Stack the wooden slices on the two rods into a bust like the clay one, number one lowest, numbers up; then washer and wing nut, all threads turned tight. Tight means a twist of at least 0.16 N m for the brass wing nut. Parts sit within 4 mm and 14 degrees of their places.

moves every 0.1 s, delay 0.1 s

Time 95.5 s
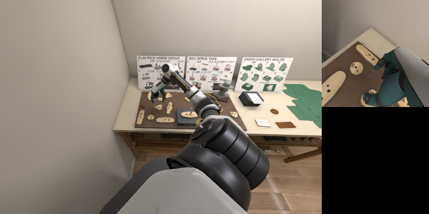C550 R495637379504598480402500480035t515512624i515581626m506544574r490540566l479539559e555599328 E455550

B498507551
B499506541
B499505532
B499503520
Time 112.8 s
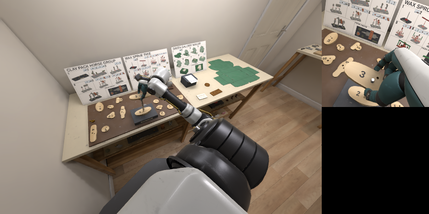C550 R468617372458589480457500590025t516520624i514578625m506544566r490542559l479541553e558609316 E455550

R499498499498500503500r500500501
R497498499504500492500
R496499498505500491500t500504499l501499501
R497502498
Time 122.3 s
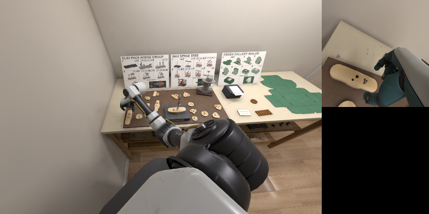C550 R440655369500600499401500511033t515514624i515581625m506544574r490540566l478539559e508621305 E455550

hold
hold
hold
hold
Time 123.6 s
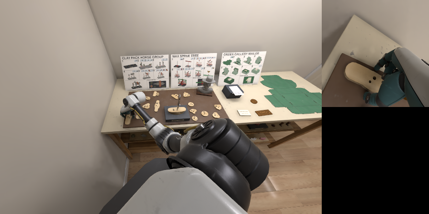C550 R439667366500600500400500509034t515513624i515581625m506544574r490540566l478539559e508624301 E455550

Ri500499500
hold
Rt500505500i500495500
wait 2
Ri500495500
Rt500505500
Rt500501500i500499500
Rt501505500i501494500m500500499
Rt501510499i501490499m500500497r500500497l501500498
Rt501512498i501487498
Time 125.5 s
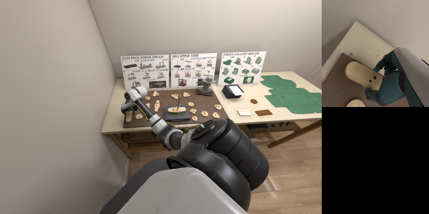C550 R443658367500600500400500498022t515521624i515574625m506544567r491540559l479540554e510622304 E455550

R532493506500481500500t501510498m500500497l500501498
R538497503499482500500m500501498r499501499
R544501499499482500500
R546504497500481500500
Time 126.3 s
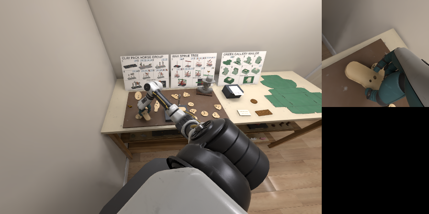C550 R473660368499600500414499449023t515522624i515574625m506545563r490542556l478542551e534617316 E455550

R506512499
R501510498
R500509498500500500500
R500507499
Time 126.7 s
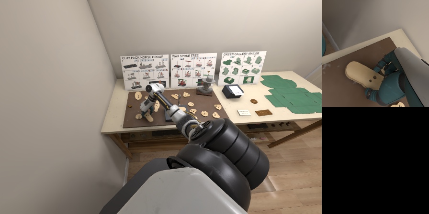C550 R475666368500600500416500446023t515522624i515574625m506545563r490542556l478542551e533617315 E455550

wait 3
Rt500505499i500495499
Rt500499500i500499500
Rt500498500i500502500
Rt500496500i500504500
Rt500494500i500507500m500499503r500499502l500499501
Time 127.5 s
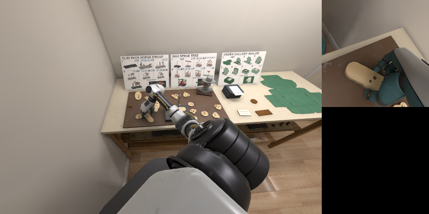C550 R475667368500600500416500446026t515519624i515575625m506545563r490542556l478542551e533617315 E455550

Rt500494500i500507500m500500506r500497503l501497503
Rm500500506r500498506l500499504
Ri500501500m500500506l501498504
Rm500499505r500500503l500499506
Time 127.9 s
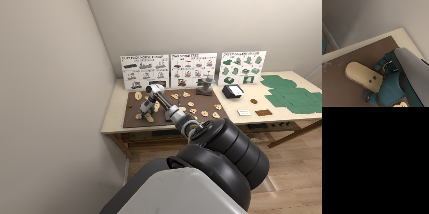C550 R475667368500600500416500446035t515514624i515582625m506544569r490540560l478540554e533617315 E455550

Rm500499504r500500502
Rm500500503r500500502
Rr500500502
Rr500500502
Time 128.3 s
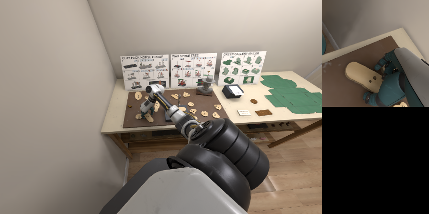C550 R475667368500600500416500446035t515513624i515582625m506544574r490540564l478539559e533617315 E455550

R500497499r500500502
R500491499l501500500
R500483499500501500500i500498500
R500481498500506500500
R500484498500512500500i500499500
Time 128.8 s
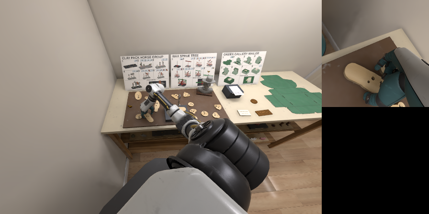C550 R475663368500600500415500447034t515513624i515581625m506544574r490540566l479539559e535617316 E455550

R500488498500516500500
R500491498500518500500
R500494499500520500500
R500495499500520501500
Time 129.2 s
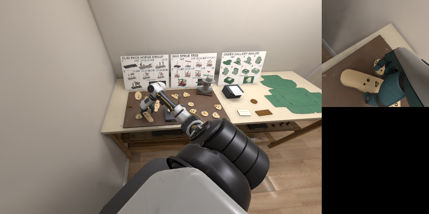C550 R475659368500600500407500464034t515513624i515580625m506544574r490540566l479539559e541617314 E455550

R499496498501520501500
R500496498501519500500
R500497498500519500500
R500497499500520500500
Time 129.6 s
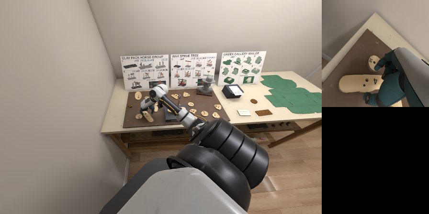C550 R475658367500600500400500491034t515513624i515580625m506544574r490540566l479539559e547618310 E455550

R500497499500520500500
R500497499501520500500
R500497499501519500500
R499497498500519500500
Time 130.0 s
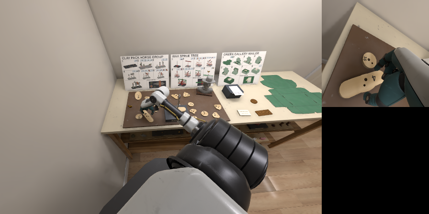C550 R475657368500600500402500522034t515513624i515580625m506544574r490540566l479539559e551621304 E455550

R499497498500520500500
R499497499500520499500
R500497499500520499500
R500497499501519499500
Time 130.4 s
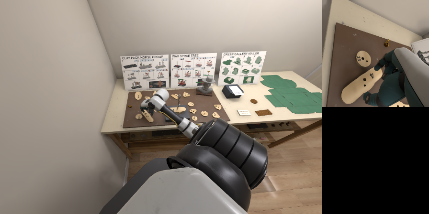C550 R475656367500600500412500548034t515513624i515580625m506544574r490540566l479539559e549624299 E455550

R500497499501519500500
R499497498500520500500
R499498498500520500500
R499497499500520499500
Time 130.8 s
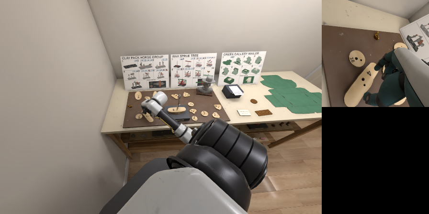C550 R475656367500600500428500570034t515513624i515580625m506544574r490540566l479539559e543628292 E455550

R500497499501519499500
R500497499501519500500
R499497499500519500500
R499497499500520500500
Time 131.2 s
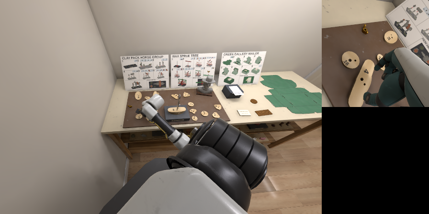C550 R476655367499600500450500586034t515513624i515580625m506544574r490540566l479539559e536631287 E455550

R500497499500520499500
R500498499500519499500
R499497499501519499500
R500497499501519499500
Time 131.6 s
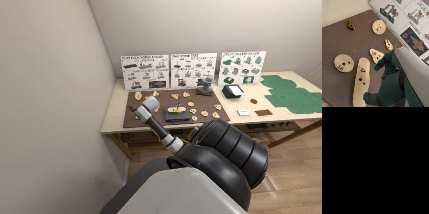C550 R476654367500600500475500597034t515513624i515580625m506544574r490540566l479539559e527632283 E455550

R500497499500520500500
R500497499500520500500
R499497499500520500500
R499497499500519499500
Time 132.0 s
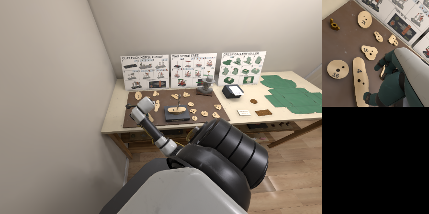C550 R476654367500600500502500600034t515513624i515580625m506544574r490540566l479539559e519632281 E455550

R500497499500519500500
R500498498500520500500
R500497498500520500500
R500497499500520499500
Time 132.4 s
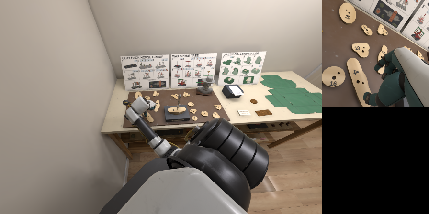C550 R476653367499600500529501596034t515513624i515580625m506544574r490540566l479539559e512631281 E455550

R500497499500519499500
R500498499500519499500
R500499499500519500500
R500499499500520500500
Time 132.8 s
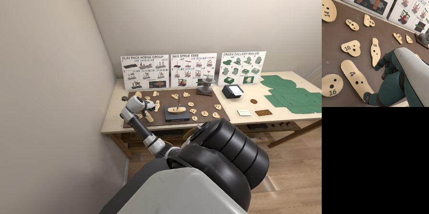C550 R476653367500600500554500584034t515513624i515580625m506544574r490540566l479539559e506629284 E455550

R500500498500520500500
R500501498500519500500
R500504498500515500500
R500505499500511499500
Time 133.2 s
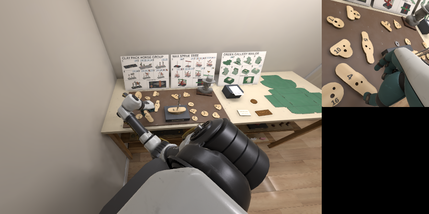C550 R476654367500600500574500567034t515513624i515580625m506544574r490540566l479539559e502627287 E455550

R500504499500506499500
hold
hold
hold
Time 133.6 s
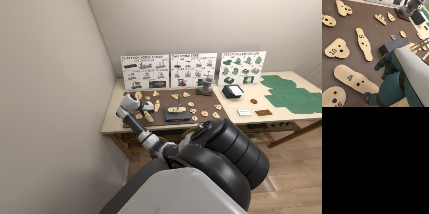C550 R476656367501600500579500561034t515513624i515580625m506544574r490540566l479539559e501627288 E455550

R496509503500501501500t500501500
R494519506
R495522506
R497519503501500500500
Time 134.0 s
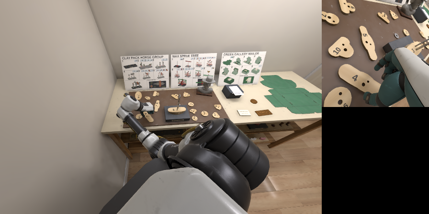C550 R475662369500600499580501560033t515514624i515580625m506544574r490540566l479539559e501626289 E455550

R499515500
R500511498
R500506498
hold
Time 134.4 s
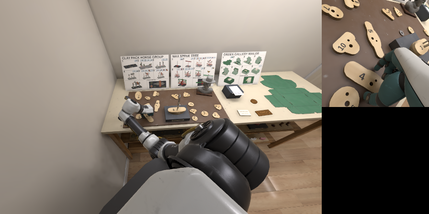C550 R474667369500600500580500560033t515514624i515580625m506544574r490540566l479539559e501626289 E455550

hold
Rt500505500i500495500
hold
hold
Rt500504500i500495500
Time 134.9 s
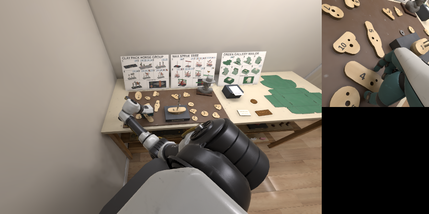C550 R474667369499600500580500560029t514516624i515576625m506544574r490540566l479539559e501626289 E455550

Rt500504500i500495500
Ri500495500
Rt500505500i500495500
Ri500495500
Rt500501500i500494500
Rt501504499i501496499
Rt501509498i501491498m500500498r500501498l500501498
Rt502513498i502488498m500500497r500500497l501500497
R500499498i501489498
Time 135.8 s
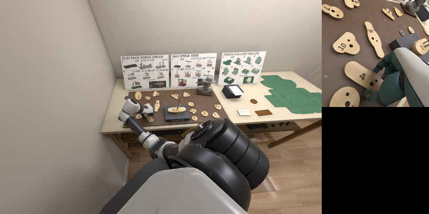C550 R474667369500600501580500560024t515519624i515572625m506544573r490540565l479539558e501626289 E455550

R500493498t501512498i502488498m500500497r500500497l501500497
R499485500m500500497r500500497
R498474507500497500500m500500497l500500498
R496468515500493500500m500500497r500500497l500500498
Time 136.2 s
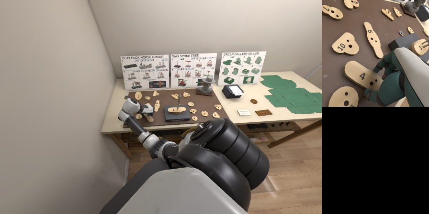C550 R474665369500600500580500560023t515520624i516572626m506544570r490540561l479539555e501626289 E455550

R495466524500487500500
R494466531500484500500m500500497r500501497l500501498
R494468532500483500500
R494470530500482500500m500500497l500501498
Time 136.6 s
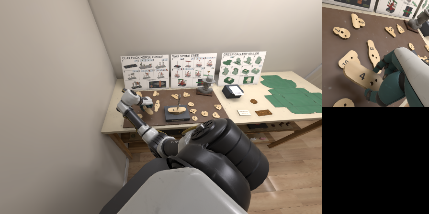C550 R472651380500600500567500574023t515520624i516572626m506544566r491540558l479540553e500622298 E455550

R495471527500482500500m500500497r499501499
R496469524500482500500
R498467518501482500500
R499468512501483501500m500501499r500501499l500501499
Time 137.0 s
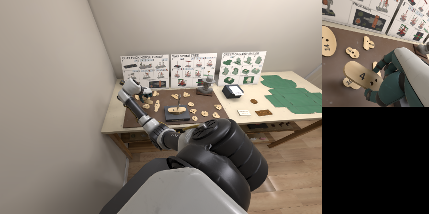C550 R471641390500600499550501587023t515520624i516572626m506544563r490541557l479541551e500619305 E455550

R501473506500486501500
R501479502500490500500
R500487500
hold
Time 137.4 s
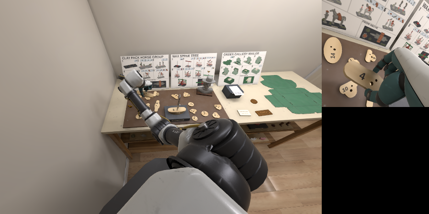C550 R471630394500600500531500595024t515520624i516572626m506545562r490542556l478542551e502617310 E455550

hold
hold
hold
B499498498
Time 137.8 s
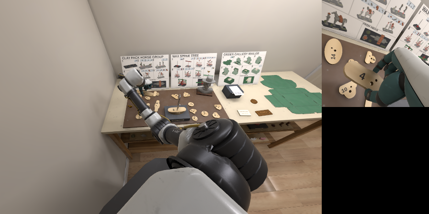C550 R470630394500600500531500595024t515520624i516572626m506545562r490542556l478542551e502617310 E455550

B495493493
B489486486
R504498499 B483479479
R505498499500499501500 B479473474
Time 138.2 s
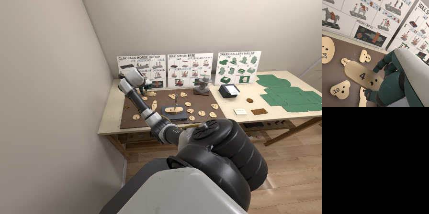C550 R472630394500600500531500595024t515520624i516572626m506545562r490542556l478542551e503617310 E455550

B475469470
B474469469
B475469469
B477471471
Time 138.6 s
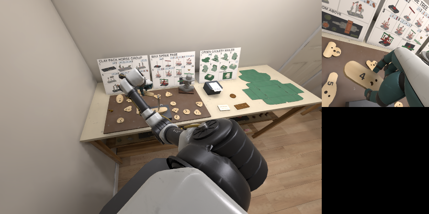C550 R471630394499600500530501595024t515520624i516572626m506545562r490542556l478542551e502617309 E455550

B481476475
B485482481
B491489488
hold
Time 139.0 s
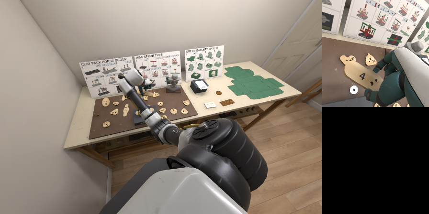C550 R470630393499600500530501595024t515520624i516572626m506545562r490542556l478542551e500617309 E455550

hold
hold
hold
hold
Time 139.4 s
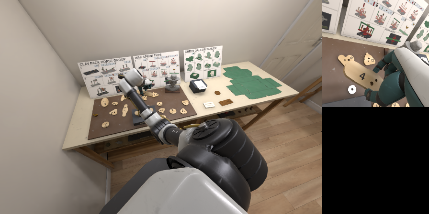C550 R470630394500600500530500595024t515520624i516572626m506545562r490542556l478542551e503617310 E455550

hold
hold
hold
hold
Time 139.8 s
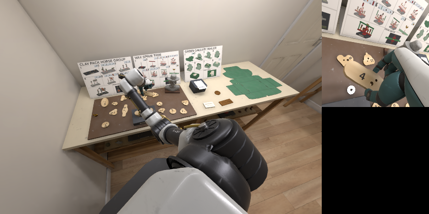C550 R470630394499600500530500595024t515520624i516572626m506545562r490542556l478542551e503617310 E455550

R499488497500495500500
R500478495500490500500
R500467491500485500500
R499464486500482500500
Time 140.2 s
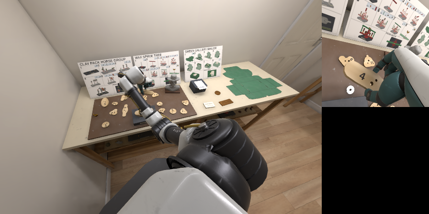C550 R471625393500600500521500598024t515520624i516572626m506545562r490542556l478542551e504616310 E455550

R497463481500480500500
R496466477500480500500
R496472474500480500500
R498479473500481500500t502511498r500501500
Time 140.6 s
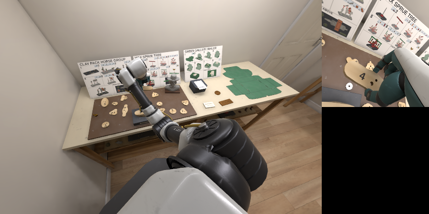C550 R469611386500600500494500600024t515520624i516572626m506545562r490542556l478542551e504616312 E455550

R501490478500484500500
R503498484500488500500
R502501491
hold
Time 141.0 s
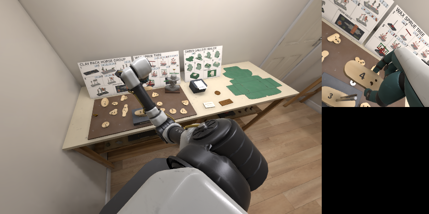C550 R470608378500600501474499597024t516520624i516572626m506545562r490543556l478542551e508618311 E455550

hold
R499498498
hold
R500498493500499500500
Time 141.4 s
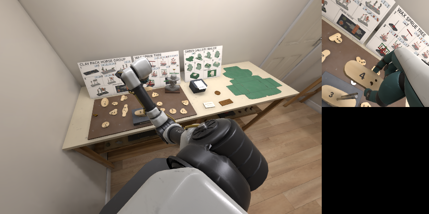C550 R470608378500600500474500597024t516520624i516572626m506545562r490543556l478542551e508618311 E455550

R499499485500498500500
R498501479500498500500
R497504478500498500500
R497506484
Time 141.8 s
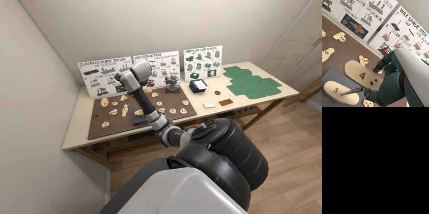C550 R469609371500600500471500596024t516520624i516572626m506545562r490543556l478542551e506621306 E455550

R499505491
R500503497
R500502499
R500502499t500511498
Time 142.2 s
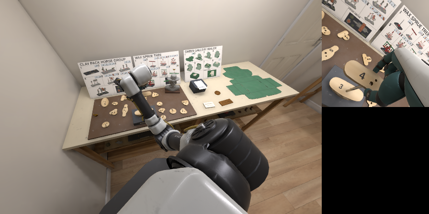C550 R469612370500600500471500596024t516520624i516572626m506545562r490543556l478542551e507622303 E455550

R500502499
R499501498
R499500498
hold
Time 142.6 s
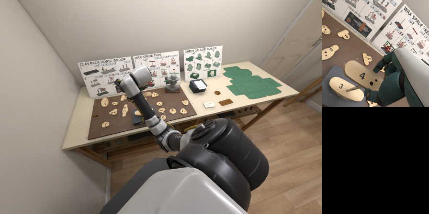C550 R469613370500600500471500596024t516520624i516572626m506545562r490543556l478542551e507622303 E455550

hold
R501504499498501505500t500509499i500490498
R503509500497501511500t500507499i500491498
R504508500496501515500t500506499i500492498m500500501l500500501
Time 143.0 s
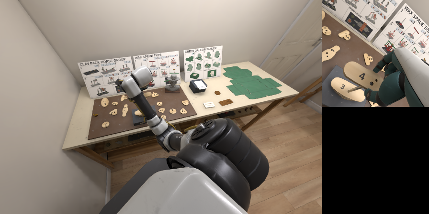C550 R469615370493600498472500596024t515519624i515572625m506545562r490543556l478542551e514624304 E455550

R504503500496500517500i501493499m500500502r500500501
R503500499495500517500t500506499i501494499l501500502
R503500499495500517500i501495499m500499502r500499502l501499502
R502500499495500517500m500499502
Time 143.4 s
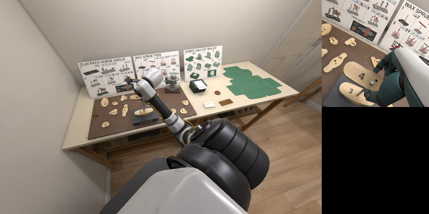C550 R469616370471595492472500596025t516519624i515572625m506545564r490543557l479541552e537622309 E455550

R502500499495500518500t499505499m500499502r500499502
R502500499495500518500m500500502l500500501
R502500499496500515500t499505500
R499499499499500503500l500500501
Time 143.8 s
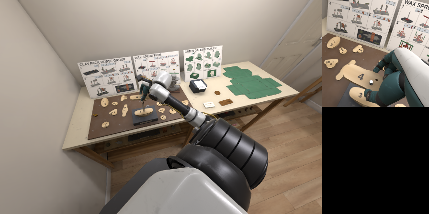C550 R470617370451586486472500596024t516519624i515572625m506544567r490542559l478541554e562610312 E455550

R497498498502500491500
R495499498503500490500i500495499m500500501r500500501
R496502498
R499505499500500500500
